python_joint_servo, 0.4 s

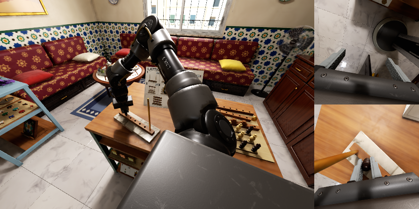R joints -56 140 23 106 -45 0 9, 533 -455 864, 19 -18 -97, -69 -73 0, 20. L joints 140 8 -123 129 -41 25 130, 377 86 1009, 0 0 -100, -97 -22 0, 110. Torso joints 668. Base. Head -62 40. Camera 91 -76 1374, 36 -67 -64, -88 -47 0
right.servo_j([-0.970, 2.439, 0.405, 1.845, -0.793, -0.006, 0.160])
right.gripper.move(0.020)
left.servo_j([2.442, 0.137, -2.144, 2.251, -0.721, 0.435, 2.275])
left.gripper.move(0.110)
torso.move(0.668)
base.move(0.000, 0.000, 0.000)
head.move(-1.077, 0.696)

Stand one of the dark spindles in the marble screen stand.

right.servo_j([-1.006, 2.440, 0.405, 1.835, -0.772, -0.031, 0.159])
right.gripper.move(0.000)
base.move(0.000, 0.000, -0.001)
head.move(-1.076, 0.697)
